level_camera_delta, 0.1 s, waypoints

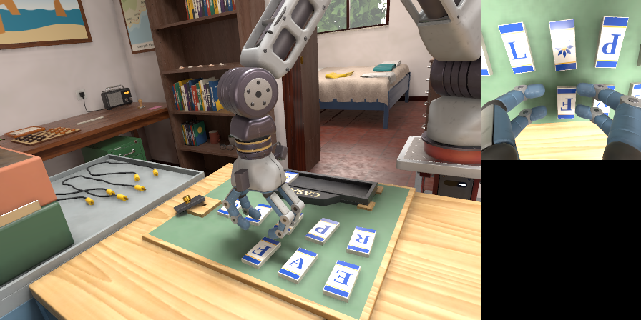R 5 324 478, 2 100 0, 79 -1 -61, 42, tips 18 -29 130, 18 29 130, -18 29 131, -18 -29 130. Base. Camera 369, -4 36 93, 99 12 0

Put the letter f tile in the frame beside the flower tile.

R490513469500500502499i500500500m500500500r500500500 B500500500
